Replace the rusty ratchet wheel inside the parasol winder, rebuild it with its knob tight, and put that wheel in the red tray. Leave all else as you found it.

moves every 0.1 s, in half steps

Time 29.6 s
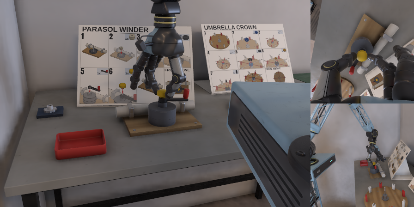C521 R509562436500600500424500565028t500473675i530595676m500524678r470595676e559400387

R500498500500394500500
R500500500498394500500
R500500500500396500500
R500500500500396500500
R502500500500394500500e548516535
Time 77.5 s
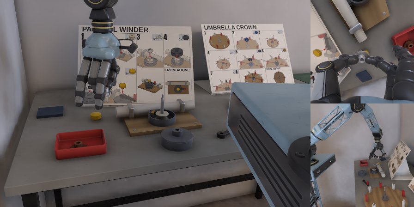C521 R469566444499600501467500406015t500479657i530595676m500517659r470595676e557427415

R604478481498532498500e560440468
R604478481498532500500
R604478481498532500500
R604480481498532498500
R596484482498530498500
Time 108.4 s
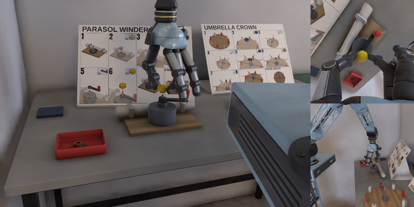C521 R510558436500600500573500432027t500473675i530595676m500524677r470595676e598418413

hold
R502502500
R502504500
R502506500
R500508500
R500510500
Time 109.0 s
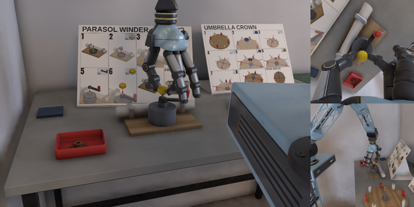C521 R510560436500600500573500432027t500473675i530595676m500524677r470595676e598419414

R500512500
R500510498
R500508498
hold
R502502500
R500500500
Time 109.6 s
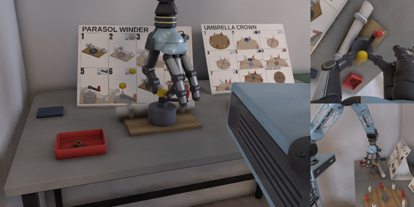C521 R510562436500600500573500432027t500473676i530595676m500524677r470595676e597420415

hold
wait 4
R502500500500538500500
R502500500500578500500
R500500498500598500500
R502500498500600500500
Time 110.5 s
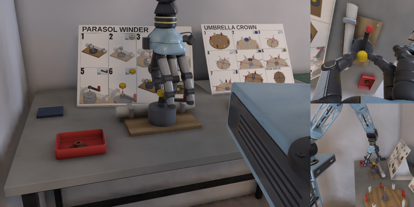C521 R510562436500600500536500407027t500473676i530595676m500524677r470595676e592415411

R502500498500598500500
R500500498500598500500
R500500498500600500500
R500500498500600500500
R500500498500600500500
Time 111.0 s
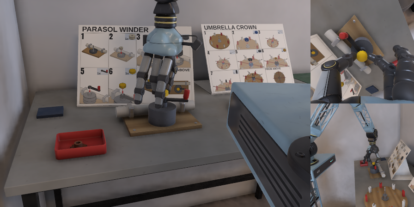C521 R510562436500600500448500415027t500473676i530595676m500524677r470595676e580407402

R500500498500602500500
R500500500500604500500
R500500500500604502500
R500500500500606502500
R500502500498606500500
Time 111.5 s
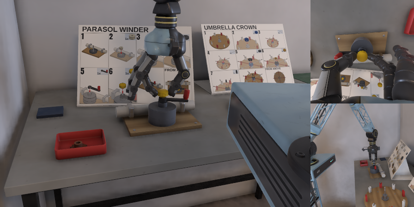C521 R510562436499600500400499494027t500473676i530595676m500524677r470595676e569402393

R500500500498604500500
R500500500500604500500
R500502500500606500500
R498502500500606500500
R500500500500604500500
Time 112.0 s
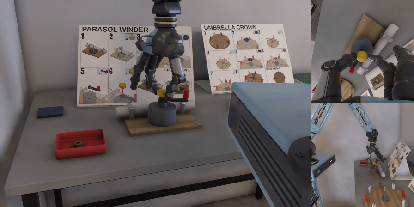C521 R509562436499600500431500573027t500473676i530595676m500524677r470595676e559400386

R500500500500604500500
R500502502500606500500
R500502502500606500500
R500502500500604500500
R500502500500604500500
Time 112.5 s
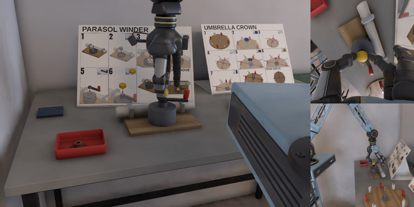C521 R509562437499600500531500595027t500473676i530595676m500524677r470595676e549400379

R500502502500606498500
R500502502500606498500
R502502500500604500500
R502502500500604500500
R502502500500606500500e466506478
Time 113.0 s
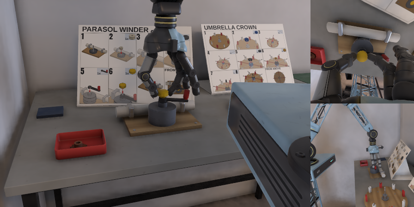C521 R510562437500600500593500538027t500473676i530595676m500524677r470595676e539401372

R502502500500606500500
R502502500500604500500
R502502500500604498500
R502502500500606498500
R502502500500606500500
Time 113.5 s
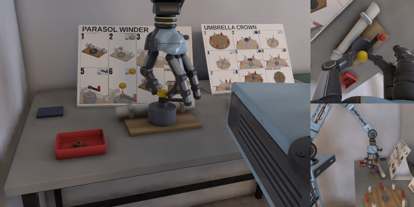C521 R510562437500600500577500436027t500473676i530595676m500524677r470595676e528403365

R502502500500600500500t500507497m500490497
R502502500500566500500t500503499m500496499
R500500500500522500500t500499500m500500501e478510487
R502500500500476500500m500501500e489506494
R500502498500446498500t500499500
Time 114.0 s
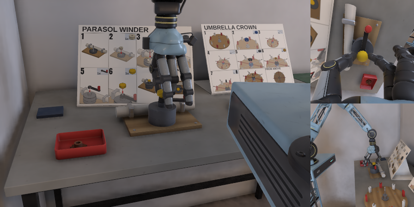C521 R510562437500600500545500411030t500472676i530595676m500526678r470595676e522406360

R502502500500430498500t500499500m500500499
R502498500500420500500t500497500m500502500
R500498498500408500500t500494500i500508496m500505500r500509496
R500498498500398500500t500494500i500517491r500517491
R500500500500394500500t500497500i500517490r500521487
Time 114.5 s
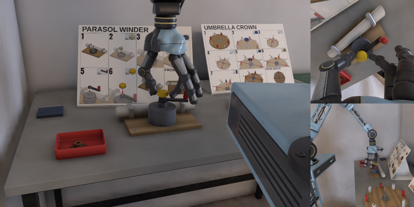C521 R510562436501600500595499468040t500467676i530603672m500530678r470603673e530403366

R500500500500394502500i500516489r500518487
R500500500500396502500i500514489
R500498500500396500500i500511492r500508493
R500498500500394500500i500507495r500505496
R500498500500394500500
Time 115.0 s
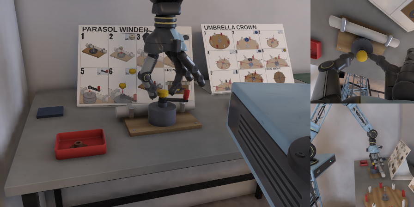C521 R510562437500600501579499561042t500466676i530624658m500531678r470623658e540400373

R502500500500396500500
R500500500500396500500
R500500498498396500500i500501499
R502500500498396500500i500502498
R502500500500396500500
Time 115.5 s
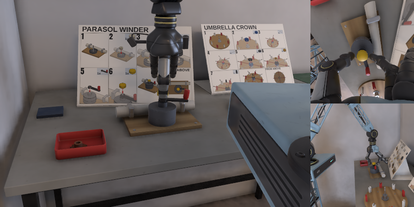C521 R510562436500600500495500600042t500466676i530623659m500531678r470624657e550400380

R500500500500396500500
R500500498500394500500
R500500500500394500500
R502500500498396500500
R502498500498396500500
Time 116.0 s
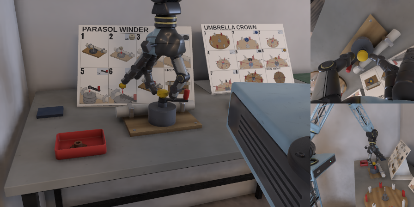C521 R510562436500600500414500552042t500466676i530623659m500531678r470624657e560400387

R500500500500396500500
R500500500500396500500
R500500500500396500500
R502500500500396500500
R502500498500396500500
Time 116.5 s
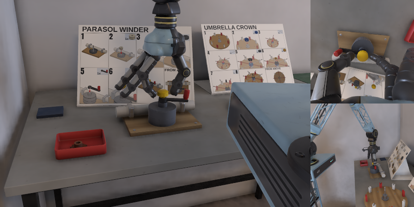C521 R510562436500600500409501458042t500466676i530623659m500531678r470624657e571403394

R500500500500398500500
R500500500500400500500
R500500500500400500500
R500500500500400500500
R500500500500400500500
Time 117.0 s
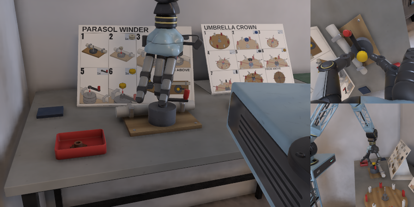C521 R510562436500600500480500402042t500466676i530623659m500531678r470624657e582408403

R500500500500400500500
R502500500500400500500t500503500i500502498m500498500
R500502500500402500500t500505500m500496500
R500500500500406500500
R500500500500436500500t500505500m500496500
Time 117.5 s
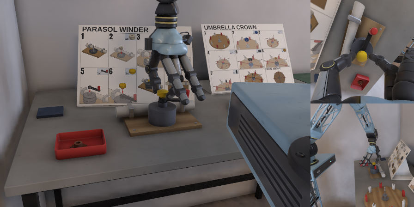C521 R510562436500600500565500424035t500469676i530622659m500528678r470624657e593415411

R500500500500474500500t500505500m500496500
Rt500499500m500496500
Rt500499500m500496500
Rt500503499i500502498m500496499
R500500500500500500500t500509498i500499501m500492497r500497503
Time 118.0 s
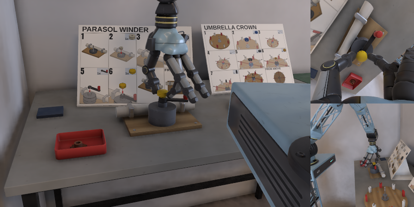C521 R510562436500600500574500432030t500471676i530621660m500525678r470624657e594417412

R500500500500502500500t500512497i500495504m500487496r500492507
R500500500500532500500i500492506m500487496r500491508
R500500498500570500500i500491507m500486496r500491507e475480482
R500500498500592500500i500492506r500492506
R500500500500598500500i500492505r500493505
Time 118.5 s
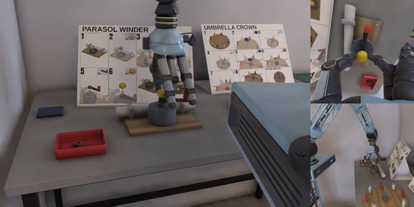C521 R510562436500600500531500405028t500473676i530611668m500524678r470612667e590413409

R500500500500598500500i500496502r500493504
R498500500500598500500i500497502r500496503
R500500500500600502500i500494503m500486495r500496502
R500500502500600500500r500496502
R500500502500600500500i500496502r500500499
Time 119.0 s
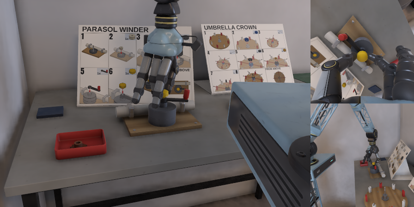C521 R510562436500600500443500418028t500473676i530601674m500525678r470600675e578406400

R500500502500602500500i500496502
R500500502500604500500
R500500502500604500500
R500500502500604500500i500497501
R500500502500606500500
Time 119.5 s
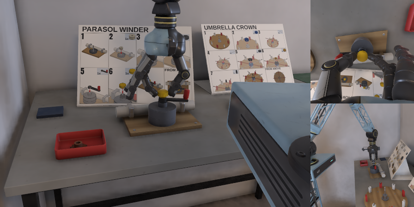C521 R510562436500600500400500499028t500474676i530597676m500525678r470602674e567402392

R501500504500606500500
R501500504500606500500i500498501m500485495r500506496
R502500502500606500500
R502500502500604500500
R503500503500604500500
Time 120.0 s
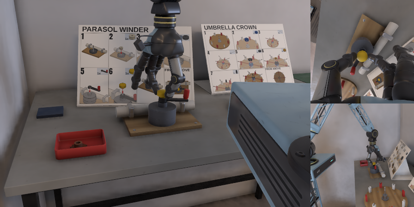C521 R509562436500600500443500582028t500473676i530595676m500525678r470602674e557400385

R503500503500606500500
R503500503500606500500
R503500503500606500500
R504500501500606500500
R504502501500606498500
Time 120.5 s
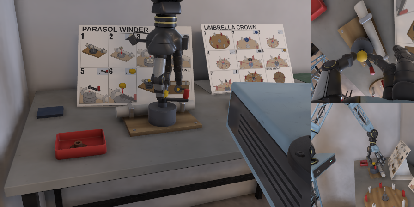C521 R510562437499600500536501593028t500473676i530595677m500524678r470602674e548400379

R504502499500604498500
R504500499500604500500
R504500499500606500500
R504502499500606500500
R502502498498604498500
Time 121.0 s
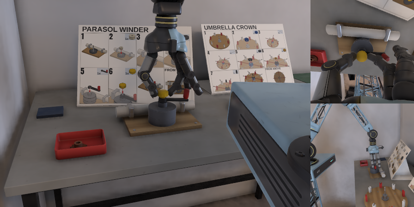C521 R510562437499600500597501522028t500472676i530595677m500524677r470602674e538400372

R502500498498604498500
R502502498500606498500
R500502498500606500500
R500500498500604500500
R500500498500602500500
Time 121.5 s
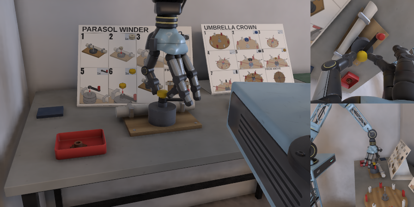C521 R510562437499600500574501432028t500472676i530595677m500524678r470602674e527403364

R500502498500602498500m500487496
R500500500500576498500t500505499m500494498r500503499
R500500500500534500500t500499500m500500501r500501500
R500500500500482500500m500500499
R500500500500434500500t500499500m500500499r500498501
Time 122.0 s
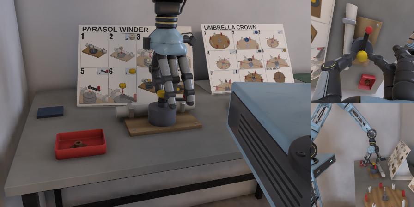C521 R510562437500600500544501410031t500471676i530595677m500525678r470603673e521405360

R500500500500406500500t500499500m500500499
R502498500500396500500t500498500i500504498m500502500r500501499
R500498500500394500500t500494500i500509496m500506501r500506497
R500500500500394500500i500517491r500515490
R500498500500394500500t500497500i500516490r500515490
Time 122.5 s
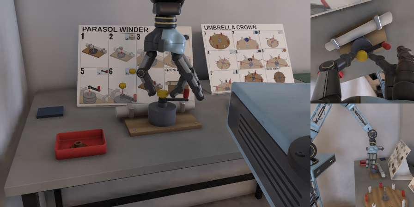C521 R510562436500600500598500481040t500467676i530604672m500530678r470608670e532402367

R500498500500394500500i500514490r500511492
R500500500500396500500i500512491r500507494
R500500500500396500500i500511492r500505496
R500498500500394502500i500507494r500505496
R500498498500394502500r500505496
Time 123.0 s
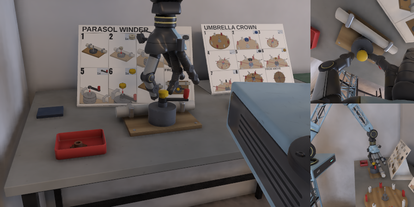C521 R510561437500600500563500577042t500466676i530622659m500531678r470621660e542400374

R502500500500396500500i500503497r500504496
R502500500500396500500i500503497
R500500500500396500500r500503497
R502500500500396500500r500505496
R500500500500396500500
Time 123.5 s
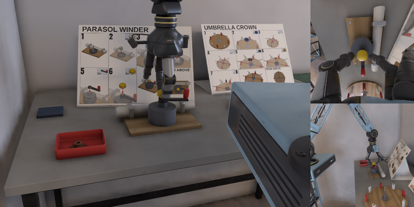C521 R510562437500600500472500596042t500466676i530620661m500531678r470623658e552399381

R500500500498396500500i500503497r500503497
R500500500500394500500
R502500500500394500500
R502500498500396500500i500503497
R502500500500396500500
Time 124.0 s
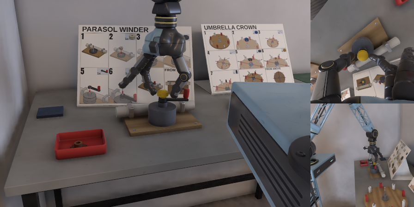C521 R510562436500600500405500531042t500466676i530618662m500531678r470625657e562401388

R500500500500396500500i500503497
R500500500500396500500i500503497
R500500500500396500500i500503497
R500500500500396500500
R500500500500398500500i500505496
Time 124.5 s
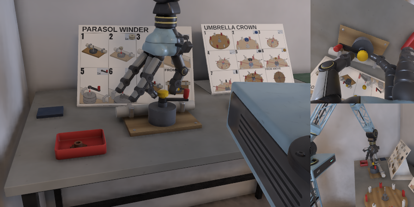C521 R510562436500600500415500447042t500466676i530616665m500531678r470625657e572403396

R500502500500398500500i500506495
R502500500500400500500
R502500500500400500500i500505496
R500500498500400500500i500505496
R500500500500402500500i500505496
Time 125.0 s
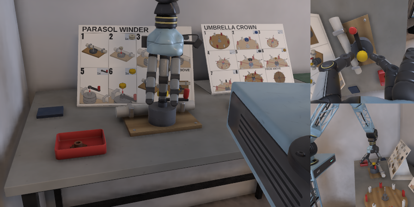C521 R510562436500600500502500400042t500466676i530622660m500531678r470625657e583409404

R500500500500404500500t500502500i500503497m500498500
R500502500500404500500t500505500m500495500
R500502500500404500500t500506500m500495500
R500500500500422500500t500506500m500495500
R500500500500460500500t500506500m500495500
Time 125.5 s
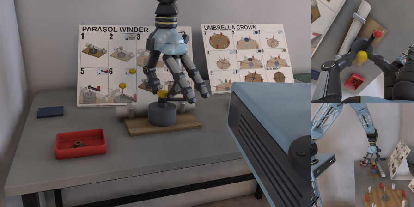C521 R510562436500600500573500431031t500471676i530624657m500526678r470625657e594416412

Rt500501500m500495500
R500500498500500500500t500502499m500498499
Rt500505498i500497502m500493497r500497503
Rt500510497i500493506m500488496r500493506
Rt500511496i500492506m500486495r500493506
